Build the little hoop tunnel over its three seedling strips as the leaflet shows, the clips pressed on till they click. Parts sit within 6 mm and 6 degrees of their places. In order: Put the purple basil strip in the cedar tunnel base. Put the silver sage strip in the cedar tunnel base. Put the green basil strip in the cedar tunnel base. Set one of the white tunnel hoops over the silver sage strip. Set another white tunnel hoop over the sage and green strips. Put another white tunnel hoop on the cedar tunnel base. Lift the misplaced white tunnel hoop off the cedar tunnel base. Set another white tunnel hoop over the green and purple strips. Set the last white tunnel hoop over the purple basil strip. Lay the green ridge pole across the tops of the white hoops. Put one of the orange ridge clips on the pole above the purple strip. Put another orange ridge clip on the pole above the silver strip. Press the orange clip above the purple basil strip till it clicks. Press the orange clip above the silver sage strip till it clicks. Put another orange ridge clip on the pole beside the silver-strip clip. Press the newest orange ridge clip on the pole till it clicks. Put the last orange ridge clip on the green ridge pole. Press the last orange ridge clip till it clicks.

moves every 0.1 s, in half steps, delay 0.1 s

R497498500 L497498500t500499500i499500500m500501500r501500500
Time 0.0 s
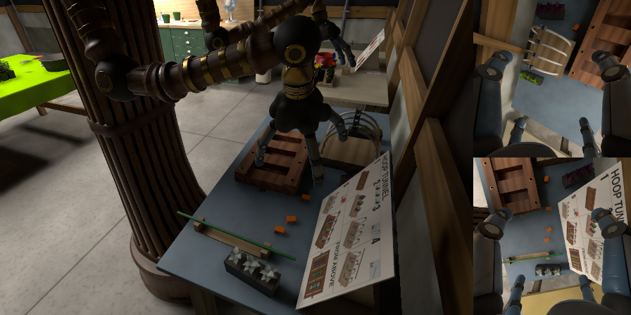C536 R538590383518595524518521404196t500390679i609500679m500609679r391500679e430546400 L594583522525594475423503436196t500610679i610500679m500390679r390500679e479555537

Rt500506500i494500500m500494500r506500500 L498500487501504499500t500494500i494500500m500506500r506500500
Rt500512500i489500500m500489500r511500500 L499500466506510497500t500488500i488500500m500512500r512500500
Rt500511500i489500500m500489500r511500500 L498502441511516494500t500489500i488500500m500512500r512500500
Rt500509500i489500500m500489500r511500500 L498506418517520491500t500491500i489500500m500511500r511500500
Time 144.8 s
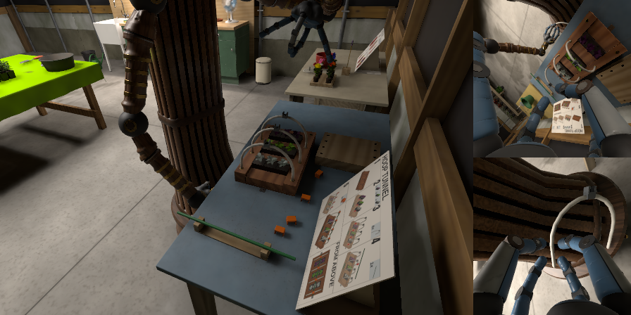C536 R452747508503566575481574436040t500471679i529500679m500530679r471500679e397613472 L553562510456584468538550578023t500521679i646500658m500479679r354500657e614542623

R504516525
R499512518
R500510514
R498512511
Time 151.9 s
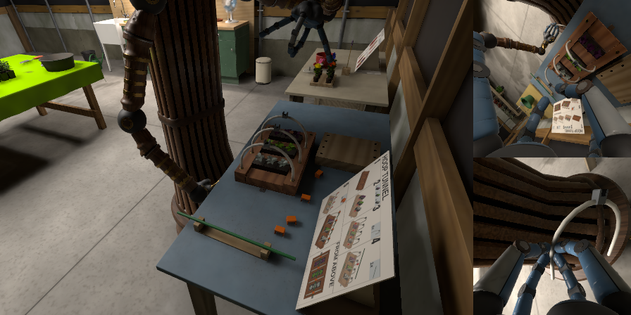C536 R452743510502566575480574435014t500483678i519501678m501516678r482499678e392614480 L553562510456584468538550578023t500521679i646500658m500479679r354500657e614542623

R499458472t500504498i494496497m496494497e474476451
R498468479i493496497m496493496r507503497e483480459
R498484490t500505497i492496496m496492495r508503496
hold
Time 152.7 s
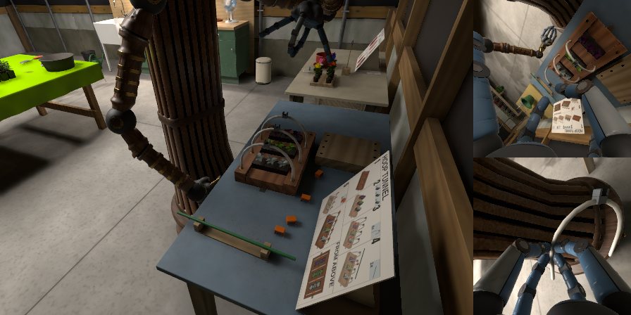C536 R452735505502566575480574436013t500483678i518501678m501516678r482499678e386609470 L553562510456584468538550578023t500521679i646500658m500479679r354500657e614542624

R499490501e503490500 L497488500e501490499
R499472501e503474500 L499472501e501474499
R497458500e500460500 L497458503e501460499
R497454500e499456499 L496454502e501456499
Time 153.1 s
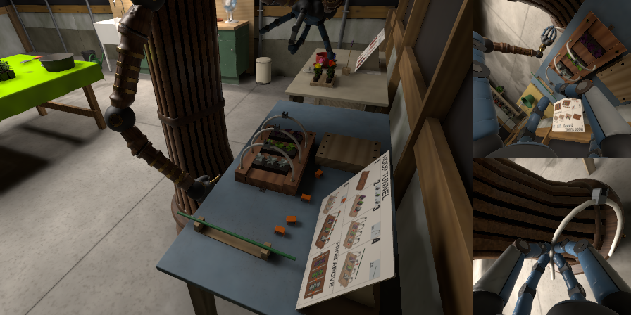C536 R452731505502566575480574436013t500483678i518501678m501516678r482499678e386606470 L553557510456584468538550578023t500521679i646500658m500479679r354500657e614539623

R500456500i494495497m495494497r507504497e501458499 L496456502e501458499
R500466500t501503498i495495497m496495497r505505497e507464501 L497466500e499466499
R500482500e506480503 L497482500
L499494501
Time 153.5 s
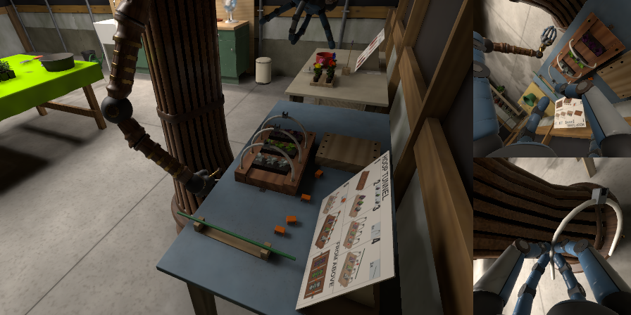C536 R452723505502566575480574436014t500483678i518501678m501516678r482499678e386597470 L553549510456584468538550578023t500521679i646500658m500479679r354500657e614530623

R499500501 L499498501
hold
hold
R483488486e488488481
R467478471e472478471
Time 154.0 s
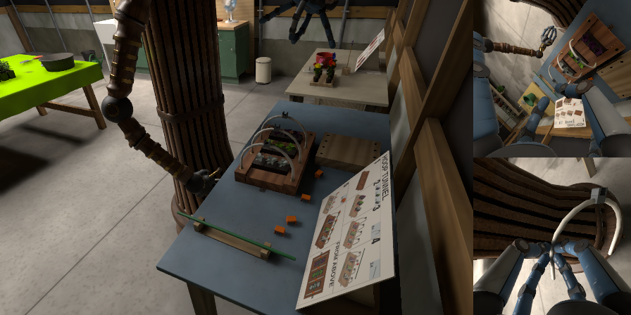C536 R452723505502566575480574436014t500483677i518501678m501516678r482500678e386596470 L553549510456584468538550578023t500521679i646500658m500479679r354500657e614530623

R450466453e455468469
R439458442e447460466
R432454436e446452458
R433454437500500497500t501505498i493495497m495493497r507504497e448452462
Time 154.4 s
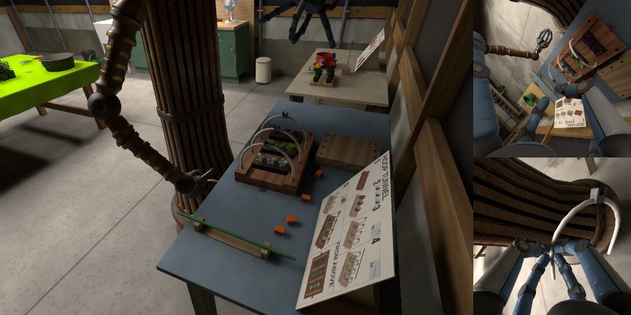C536 R442716496502566575480573435014t500483677i518501678m501516678r482500678e377589464 L553549510456584468538550578023t500521679i646500658m500479679r354500657e614530623

R433454437t501505498i492495496m495492496r508504497e450454472
R432454438e454456479
R432454438t501505497r508504496
R433454437501500499500
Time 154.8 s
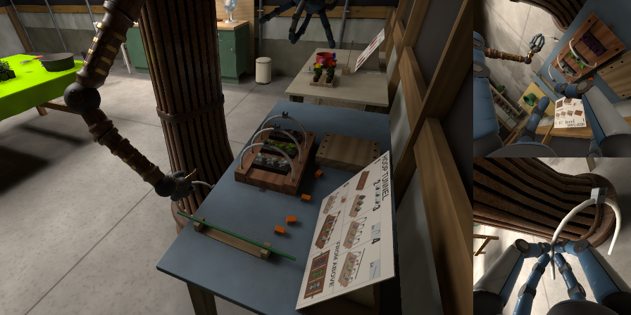C536 R428706482503567574481573435014t500483678i518501678m500516678r482500678e365579457 L553549510456584468538550578023t500521679i646500658m500479679r354500657e614530623

R437448438t501505497
R440442441
R450432445501500499500
R459424450
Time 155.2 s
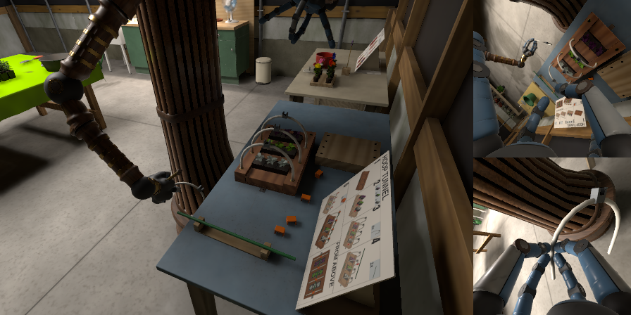C536 R414695468503567574481573435014t500483677i518501678m501516678r482500678e356568454 L553549510456584468538550578023t500521679i646500658m500479679r354500657e614530624

R472414457500502494500
R483408462498502493500e457434487
R496402472500500492500e465416464
R506400479500500492500e468418467
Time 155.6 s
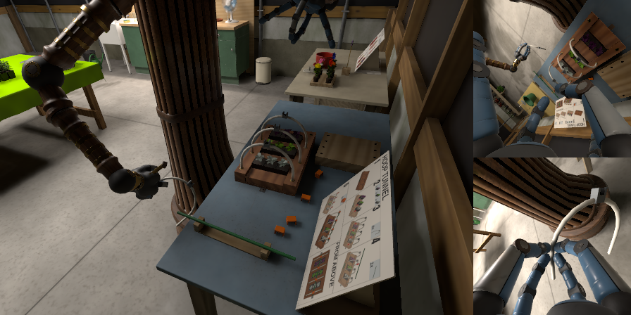C536 R407676458506568573483573434014t500483677i518501678m501516678r482500678e346555452 L553549509456584468538550578023t500521679i646500658m500479679r354500657e614530623

R514400483500502492500e467432488
R515398487500502492500e473426485
R515398487498502490500e479416475
R517398485500502492500t501505497m494492495r508505496e480422484
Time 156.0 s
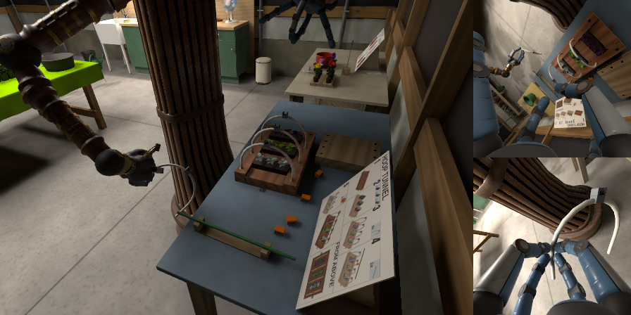C536 R410655453510568572487573433014t500483677i518501678m501516678r482500678e338537447 L553549509456584468538549578023t500521679i646500658m500479679r354500657e614530623

R517398485500502492500e480434495
R517398485501502490500e488418483
R515400487500502489500e490414485
R517398485498502490500
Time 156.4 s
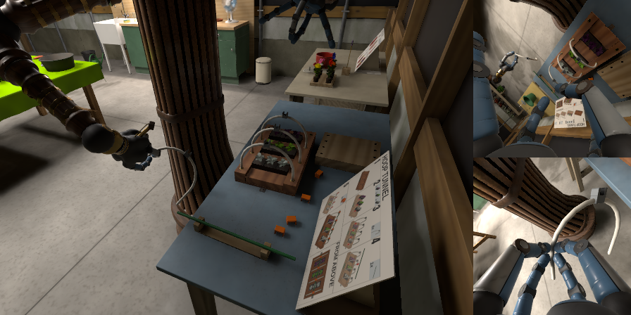C536 R413633450515569571490572432014t500483677i518501678m500516678r482500678e334519444 L553549509456584468538550578023t500521679i646500658m500479679r354500657e614530623

R518400487500502492500e491426497
R519400488500502492500e501412487
R527400489498502490500t501505498i491494495m494492496e498426496
R535402495500502489500e505426494
